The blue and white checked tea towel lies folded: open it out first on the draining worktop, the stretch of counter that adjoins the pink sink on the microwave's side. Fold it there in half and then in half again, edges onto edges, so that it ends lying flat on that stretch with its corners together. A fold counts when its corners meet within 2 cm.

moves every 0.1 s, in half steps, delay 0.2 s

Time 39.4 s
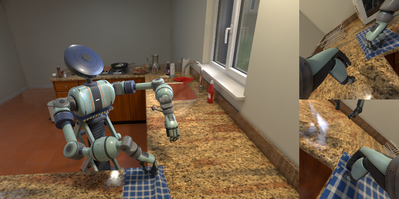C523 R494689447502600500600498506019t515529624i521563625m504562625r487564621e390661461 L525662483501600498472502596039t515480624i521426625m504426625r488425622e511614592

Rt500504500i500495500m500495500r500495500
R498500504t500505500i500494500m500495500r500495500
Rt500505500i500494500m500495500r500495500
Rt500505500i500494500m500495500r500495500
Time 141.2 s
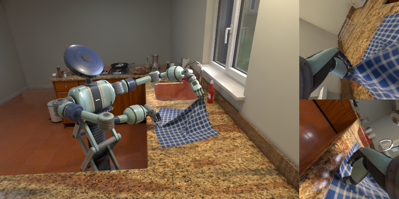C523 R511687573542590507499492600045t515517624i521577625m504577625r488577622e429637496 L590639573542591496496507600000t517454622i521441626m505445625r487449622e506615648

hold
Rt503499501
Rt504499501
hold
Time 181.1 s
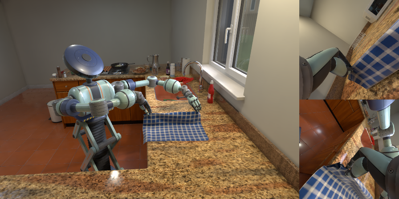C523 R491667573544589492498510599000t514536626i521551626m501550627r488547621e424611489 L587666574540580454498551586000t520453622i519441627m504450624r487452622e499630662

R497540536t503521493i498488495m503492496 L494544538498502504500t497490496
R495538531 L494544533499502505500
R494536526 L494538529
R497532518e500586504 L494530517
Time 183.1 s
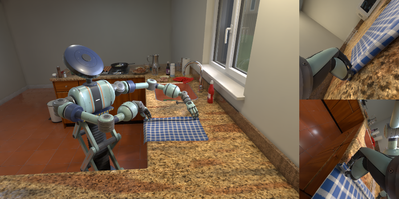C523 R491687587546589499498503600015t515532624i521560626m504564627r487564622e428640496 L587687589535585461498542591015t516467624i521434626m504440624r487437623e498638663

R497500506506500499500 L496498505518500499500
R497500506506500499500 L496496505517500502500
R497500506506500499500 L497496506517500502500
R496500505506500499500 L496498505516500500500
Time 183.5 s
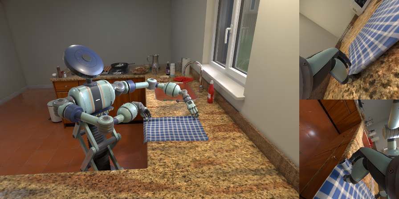C523 R491687588547588503498498600035t515522624i521572625m504572625r487572621e427642495 L587687590535590473498529596034t515478624i521428625m504429625r487428622e498636663

R496500505506500499500 L496498505516500500500
R497498506505500497500 L498498504518500499500
R495498507505500497500i500501500m500501500r500501500 L498498504516500500500t500501500i500499500m500499500
R495500515503500498500 L496498514509500500500
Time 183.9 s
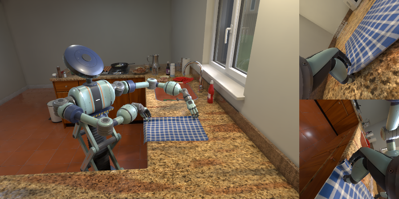C523 R491687589548588508498493600035t515522624i521572625m504572625r487572621e427644494 L587687591534593485497517599034t515478625i521428625m504429625r487428622e499635662

R495502524501500497500 L495500524
R497502532 L497500532
R496502534 L496500534
R495498535 L496500534
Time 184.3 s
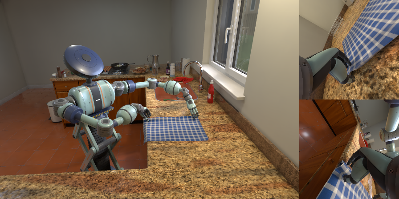C523 R491687592549586510497490599036t515522624i521572625m504572625r487573621e427646495 L586687594535594493498508600036t515479625i521428625m504428625r487428622e499634662

R493494532 L495494532500500500500
R493482527 L496482530
R490466519 L496468525
R489450509 L496452516
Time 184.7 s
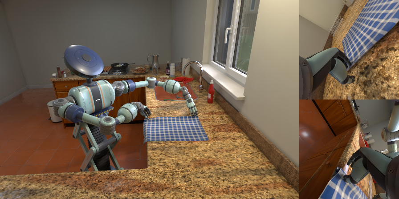C523 R491687598549586510497490599036t515522624i521573625m504573625r487573621e429646501 L586687600535594493498509600036t515479625i521428625m504428625r487428622e497633664

R489444497 L497444511
R491464496 L496462505
R496488500
hold
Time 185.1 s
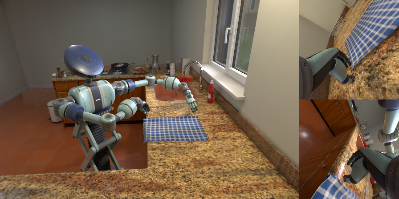C523 R489679601550586510497490599036t515522624i521573625m504573625r487573621e430641501 L586679604535594493498509600036t515479625i521428625m504428625r487428622e496630666

hold
hold
hold
hold
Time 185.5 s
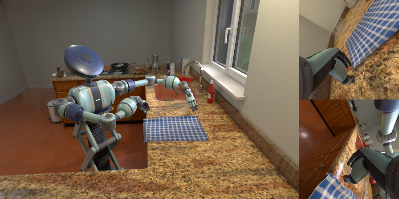C523 R489676601549586510497490599036t515522624i521573625m504573625r487573621e430640501 L586676605534594493498509600036t515479625i521428625m504428625r487428622e496630666

L496498500
hold
hold
hold
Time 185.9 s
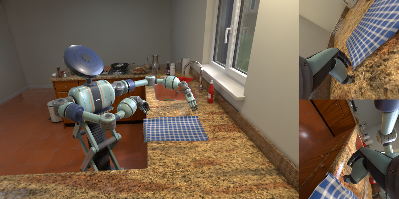C523 R489676601549586510497490599036t515522624i521573625m504573625r487573621e430640501 L586676604534594493498509600036t515479625i521428625m504428625r487428622e496630666

hold
R497498502502500499500
R497496506504498500500e497498490
R496492509505498501500
R498488513508498502500
R498486517513496502500e496508493
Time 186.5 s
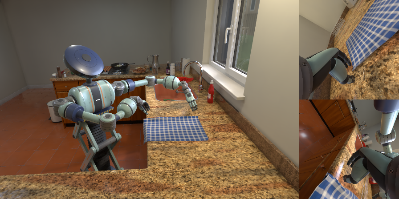C523 R489676601550586511497489599036t515522624i521573625m504573625r487573621e430640501 L586676604534594493498509600036t515479625i521428625m504428625r487428622e496630667

R500484516514494501500e496504493
R503480517518496499500e495506491
R504474519521496500500e496508493
R508470518523498501500e498504492
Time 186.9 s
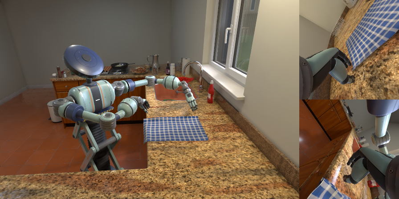C523 R489673604548585521494480598036t515522624i521573625m504573625r487573621e430639501 L586676604534594493498509600036t515479625i521428625m504428625r487428622e496630667

R513462518528500500500e498504492
R518458515529502498500e496510493
R526450513530506497500e494514494
R533448506532510496500e494516494
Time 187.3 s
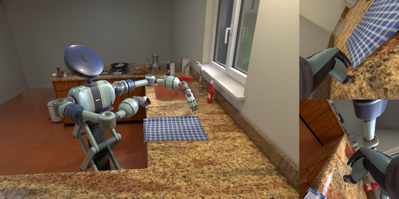C523 R491666608547580537492462592036t515522624i521573625m504573625r487573621e430637500 L586676604534594493498509600036t515479625i521428625m504428625r487428622e496630667

R541446500532514496500e495520496
R548442491532518496500e495522496
R556442482534524495500e494524494
R565444468532530496500e494526494
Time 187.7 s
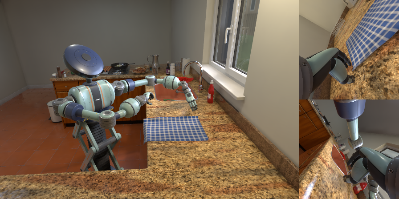C523 R498656610551570550496444583036t515522624i521573625m504573625r487573621e430635499 L586676604534594493498509600036t515479625i521428625m504428625r487428622e496629667

R569446456530534497500e494528494
R571450443529538498500e494528494
R573460431523540501500e493526492
R579466416520546503500e498520497
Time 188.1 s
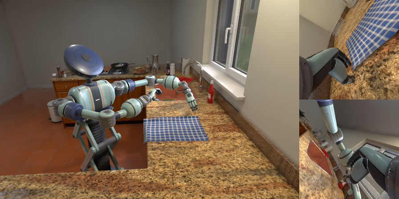C523 R515642602565554554511424564036t515522624i521573625m504573625r487573621e430633499 L586676604534594493498509600036t515479625i521428625m504428625r487428622e496630667

R572476408516546504500e497518495
R563484404514546508500e496512493
R555496399510546513500e496510493
R546506398507544517500e496510493
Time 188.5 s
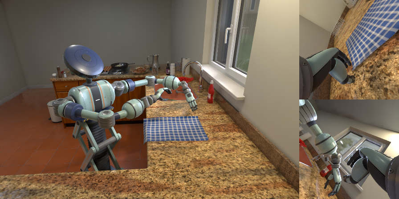C523 R533636584579549538530416545036t515522624i521573625m504573625r487573621e429633497 L586676604534594493498509600036t515479625i521428625m504428625r487428622e496630667

R538514398505542520500e496502493
R529520401502538524500e496498493
R518526407501534527500e496496493
R508532413501530530500e496496493
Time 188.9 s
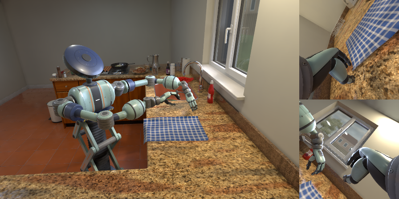C523 R545638560580558515553419525036t515522624i521573625m504573625r487573621e428633495 L586676604534594493498509600036t515479625i521428625m504428625r487428622e496630667

R498536420500528532500e497492495
R489540428499524535500e498494497
R481540439499518535500e498496497
R477536448502514536500e499490498
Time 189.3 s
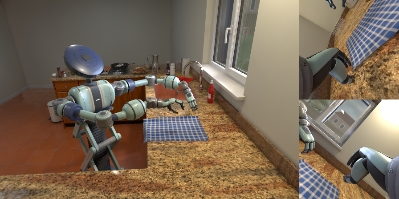C523 R548646539567575498574434509036t515522624i521573625m504573625r487573621e427631492 L586676604534594493498509600036t515479625i521428625m504428625r487428622e496630667

R473536456502510536500e500494500
R469532465503506533500
R468528472503504530500
R466526480503502530500
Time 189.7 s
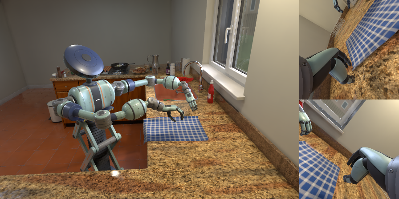C523 R544654528546588492589454501036t515522624i521573625m504573625r487573621e426629490 L586676604534594493498509600036t515479625i521428625m504428625r487428622e496630667

R466520485504498528500
R468516488505496525500
R468514493506496522500
R471510498504496519500
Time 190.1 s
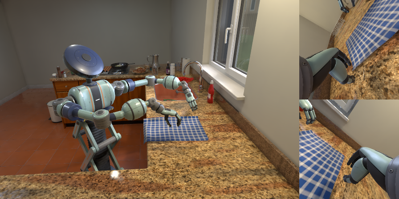C523 R536662521522597494597478498036t515522624i521573625m504573625r487573621e425628488 L586676604534594493498509600036t515479625i521428625m504428625r487428622e496630667

R474508499504496516500e504498507 Le517518477
R479504500504496511500
R484502500503498510500
R487500501502498508500
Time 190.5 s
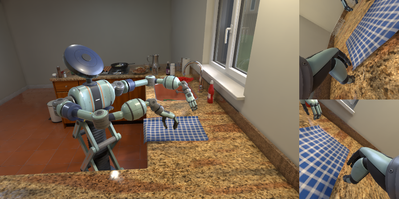C523 R530665520509600498600491501036t515522624i521573625m504573625r487573621e425627487 L586676604534594493498509600036t515479625i521428625m504428625r487428622e496630667

R489500501
hold
R495498503
hold
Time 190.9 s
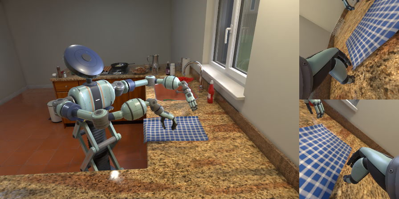C523 R527666519502600500600498503036t515522624i521573625m504573625r487573621e424627486 L586676604534594493498509600036t515479625i521428625m504428625r487428622e496630667

hold
R500500504t500496500i500503500m500503500r500504500 L485498497499490503500t500503500i500497500m500497500r500497500
R503504505503500501500i500504500m500504500e509500516 L474494492499478505500t500504500i500496500m500496500r500495500
R502506508504500500500t500496500e510498517 L468492488499472505500r500496500e507500492
R504504507503502498500e510500517 L463492484497468506500e508508491
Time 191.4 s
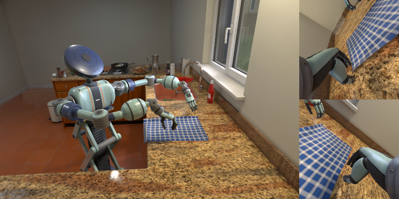C523 R528666520502600501600498503039t515520624i521574625m504574625r487574621e425627487 L584676603533594495492509599039t515480625i521426625m504427625r487426622e495629667

R505510509503502498500e511506519 L461494483497466506500m500499500e496500505
R507506508505500497500e511508519 L461490483497466506500
R507506508506500499500e512506521 L462490482497466506500e509500488
R504510507e513510523 L461494483496466509500e508512493
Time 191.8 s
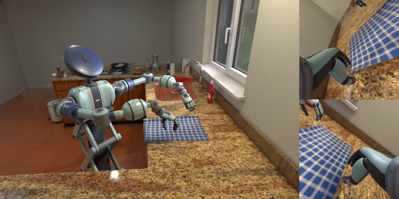C523 R530668521503600504600497502044t515518624i521577625m504576625r487577621e425625488 L577674600529596501467508594044t515483625i521424625m504424625r487423622e491625673

R507508508503500498500e514516524 L462494485495466507500
R505506509503500498500 L463494484495466507500
R505508509504502500500 L463498484495466507500
R504508507504502500500 L463498484495466507500
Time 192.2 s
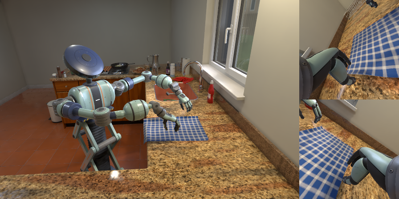C523 R532670523503600508600497502044t515518624i521577625m504576625r487577621e426625490 L569673596522597506444508582044t515483625i521424625m504424625r487423622e488622675

R505508509503500498500 L465500483495466507500
R503510510503500498500 L465502483495466507500
R503510510503500498500 L463502484495464507500
R504508507503500498500 L464504486494464506500
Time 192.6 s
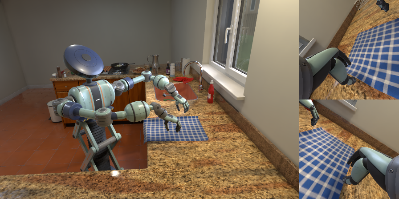C523 R534672524504599510600496501044t515518624i521577625m504576625r487577621e428627492 L562673592516598508426507567044t515483625i521424625m504424625r487423622e488621676

R504508507 L466506485493466504500
R502508508503500501500 L466506485492466507500
R503508510504500500500 L464508486492466507500
R503510510 L464508486493466504500
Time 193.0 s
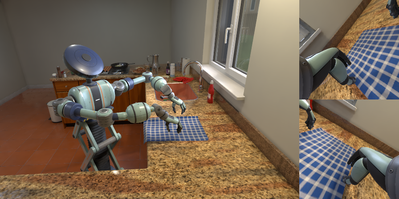C523 R536675525504599513600496501044t515518624i521577625m504576625r487577621e429629495 L553675588509599507409506542044t515483625i521424625m504424625r487423622e490623674

R502510508502500499500 L464508486493466504500
R502510508503500498500 L466510485493466504500
R502514508 L469516486493470504500
R499522507 L472522488493474504500
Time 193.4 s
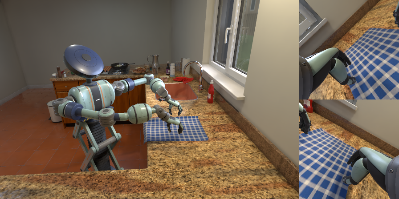C523 R538677527504599515600496501044t515518624i521577625m504576625r487577621e430631499 L547676585505600504402504520044t515483625i521424625m504424625r487423622e493627670

R495530507502500499500 L481532495497484502500
R492532502 L491536500498494501500
R489520501 L497524502
R490504503 L499506503500500500500
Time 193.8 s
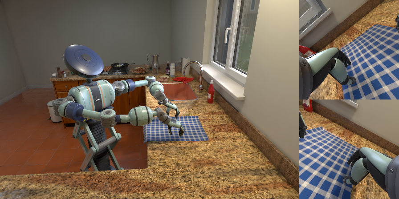C523 R540684528505598518600495501044t515518624i521577625m504576625r487577621e431634502 L541683582502600500400502500044t515483625i521424625m504424625r487423622e496631666

hold
hold
hold
hold
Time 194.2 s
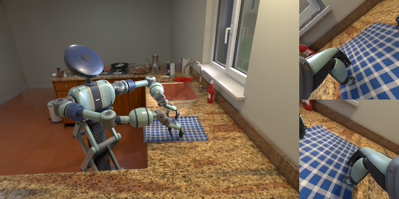C523 R540686528505598518600495501044t515518624i521577625m504576625r487577621e431636502 L541685582502600500400502500044t515483625i521424625m504424625r487423622e496632666

hold
L500498504
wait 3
R490502503e507500521 L499508503
R490508503e507498521 L499518503
R491508500e507502521 L501522502e514518476
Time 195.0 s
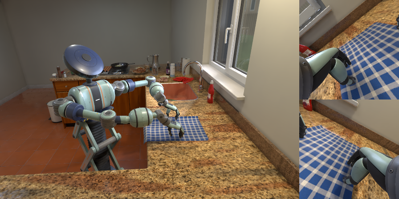C523 R540686528505598518600495501044t515518624i521577625m504576625r487577621e431636502 L541685582502600500400502500044t515483625i521424625m504424625r487423622e496632666

R489506501 L501518502
R490502503 L499508503
hold
hold
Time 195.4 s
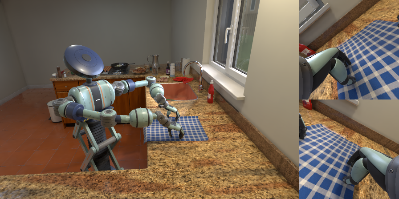C523 R540688528505598518600495501044t515518624i521577625m504576625r487577621e431635502 L542689582502600500400502500044t515483625i521424625m504424625r487423622e497632666

hold
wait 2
R488498502
R488500502 L499504503
R489502504
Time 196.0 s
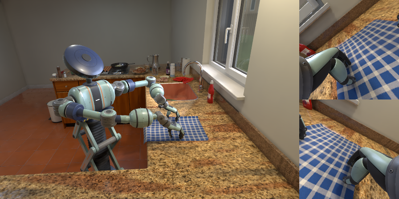C523 R540689528505598518600495501044t515518624i521577625m504576625r487577621e431635503 L542689582502600500400502500044t515483625i521424625m504424625r487423622e496632666

R489502504
R490502503
hold
hold
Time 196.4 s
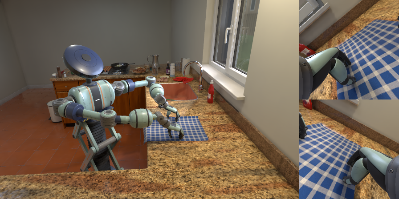C523 R540689528505598518600495501044t515518624i521577625m504577625r487577621e431635502 L542689582502600500400502500044t515483624i521424625m504424625r487423622e496632666

L498506501
R490502503m500500501
hold
R490504503t500499501 L499506503t500501500
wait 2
L499498503
R489504504 L499494503
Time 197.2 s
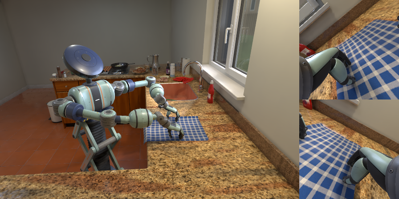C523 R540689528505598518600495501044t515518625i521577625m504576626r487577621e431635503 L542689582502600500400502500044t515482624i521424625m504424625r487423622e497632666

L497492502501500502500
L494496501500500504500
Rt500498500 L494504501
L498512504
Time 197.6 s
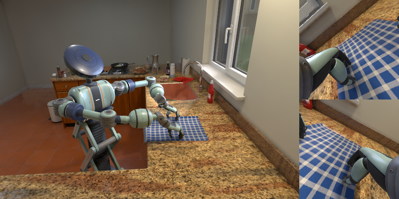C523 R540689528505598518600495501044t515518625i521577625m504577626r487577621e431635502 L541689582501600500400501500044t515483624i521424625m504424625r487423622e497632666

Rm500499500
L499506503
Rt500497500 Lt500499500
hold
Rt500501500i500498500m500497500r500499500 Lt501498500i500501500m500501500r500502500
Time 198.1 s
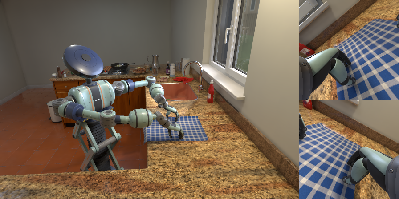C523 R540689528505598518600495501044t515518624i521577625m504577626r487577621e431635502 L541690582500600500400500500044t515483624i521424625m504424625r487423622e497632666

R490504503499500503500t500505500i500495500m500494500r500495500 Lt500495500i500505500m500504500r500505500
Lr500505500
Rt500505500i500495500m500495500r500495500 Lt500495500m500504500r500506500
Rt500505500i500495500m500495500r500495500 Lt500495500i500505500m500504500r500506500
Ri500495500m500495500 Li500505500m500504500r500506500
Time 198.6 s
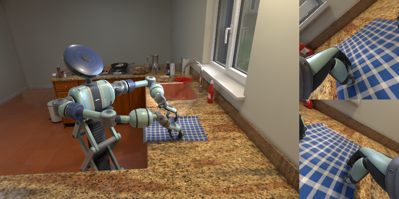C523 R540689528504598517600496501036t515521625i521572625m504572625r487572621e431635503 L541690582500600500400500500038t515481624i521427625m504427625r487428622e497632666

R489506501t500505500i500495500m500495500r500495500 Lt501495500i500505500m500504500r500506500
Rt500505500i500495500m500496500r500495500 L499508503t501495500i500505500m500504500r500506500
R490504503t499505500i500495500m500496501 Lt501495500i500505500m500504500r500506500
Rt499506500i500495500m500496501r500496500 Lt500494500i500505500m500504500r500506500
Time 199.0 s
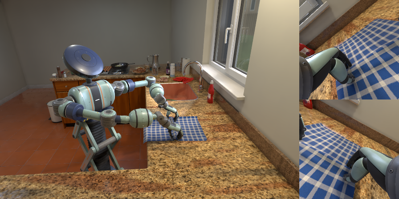C523 R540689528504598517600496501027t516525625i521566625m504567625r487567621e431635503 L541690582500600500400500500031t514477625i521432625m504432625r487435622e497632666

Rt499506500i500495500m500496501r500495500 Lt500494500i500505500m500504500r500506500
Rt500506500i500495500m500496501 L499506503t500494500i500505500m500504501r500506500
Rt500506500i500494500m500496501r500495500 Lt501494500i500505500m500504501r500506500
Rt500506499i500494499m500496500r500495500 Lt501493500i500506500m500505500r500506499
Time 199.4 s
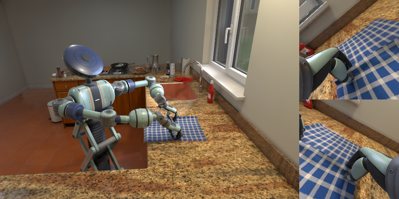C523 R540689528504598517600496501017t515530625i521561626m504562625r487562621e431635503 L541689582500600500400500500022t514473625i521436626m504436625r487441622e497632666

Rt500507499i500493499m500495500r500495500 Lt500493500i500506500m500506500r500506499
Rt499508499i500494499r500495500 L499508503t500493500i500506500m500506500r500506499
Rt499503499i500495500m500496500r500495500 Lt500496499i500507500m500506500r500505500
R489504501t499502499i500495500m500501501r500495500 Li500508499m500506499
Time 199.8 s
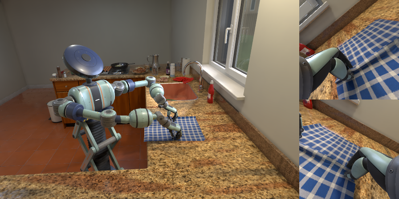C523 R540689528504598517600496501008t516533625i521556625m504557625r487556622e431635503 L541689582500600500400500500012t515468625i521442626m504441626r487448622e497632666

Ri500494499m500502500r500495500 L499508503i500509498m500507499
Rt500510498i500495498m500499500 Lt500496499i499505499m500507499
Rt501522492i499489495m500496498 L497506502m500504499
Rt503533486i498483492m500492497 Lt501482495i498511496m500504497
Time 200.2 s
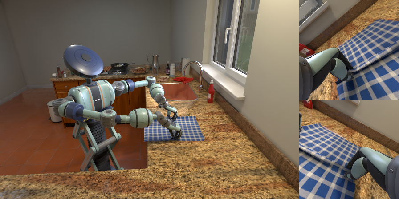C523 R540689528504598517600496501007t516532625i521552626m504556624r487550622e431635503 L541689582500600500400500500008t515470625i522447626m504447626r487453622e497632666

Rt503534484i498482491m500493497r500499500 Lt502470489i498517493m501507496
Lt504461483i498521490m501510495
L499506503
Rt502533484i497480491m501493498
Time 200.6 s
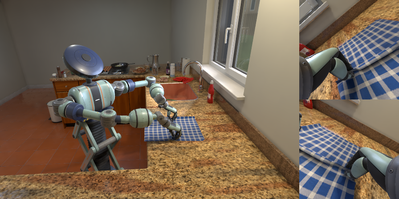C523 R540689528504598517600496501000t517537625i522552626m504553623r487548621e431635503 L541689582500600500400500500001t517466625i523452625m504449625r487453622e497633666

R491504500500502500500r500499500 L500506504t502465484i496520490m501508496
hold
Rm500493497
Rt502534483 Lt502465484
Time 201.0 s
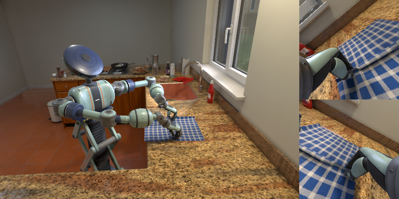C523 R540689528504598517600495500000t517537625i522552626m505552624r487548621e431635503 L541690582500600500400500500000t517465625i522450626m505451625r487453622e497633666

Li496521489
hold
Lt502465483
R490500499 L499504503
R489484497502502496500 L503486501501502497500
R490462494503506494500 L509462495500506496500
R491444489504508491500 L515444489500508496500
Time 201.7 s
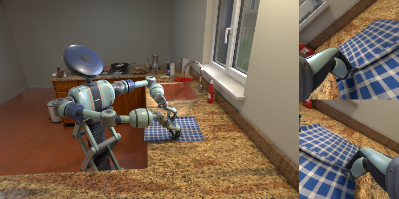C523 R540689528505598517600495500000t517537625i522552626m504552624r487547621e431635503 L541689582500600500400500500000t517464625i522449626m506451625r487453622e497632666

R490438487505512488500i497479490 L519438485499510494500
R494436478503518489500 L533436472498516492500
R500434472502520487500 L547434462498522492500
R503434468502522487500 L551436457499524494500
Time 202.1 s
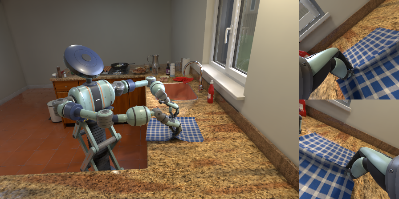C523 R540678525514597520599488492000t517537625i522552626m504552624r487548621e428630494 L545678578504600499400504508000t517464625i522449626m506451625r487453622e497632665

R502436467502524487500e493470492 L553436456498524492500
R502436467501524486500 L552436454498524492500
R504436470501522486500 L552436454498524492500
R505444469499522487500 L552444454498524492500
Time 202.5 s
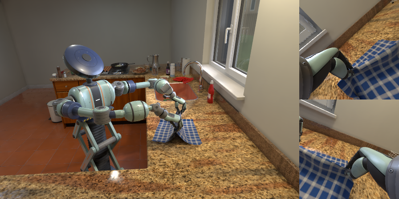C523 R542664517526595518594479475000t517537625i521552626m504552624r487547621e426622489 L557664568509600497404509526000t518464625i522449626m506451625r487453622e502634658

R507450468498522488500 L551450452498524492500
R510458469499522489500 L552458450497524495500
R510462469499522489500 L551462448497522495500
R511466471497522490500 L549466449497520495500e527494413
